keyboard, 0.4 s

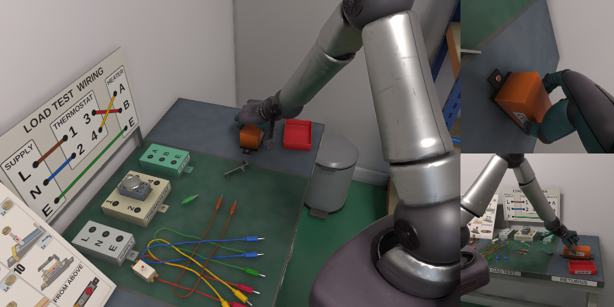R 54 652 836, 21 82 53, -93 1 36, 48, tips 16 21 124, 24 85 125, 7 85 125, -10 43 56, -22 42 51. Camera 696, -3 67 74, 100 4 0

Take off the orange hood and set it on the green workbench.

> r9 x15
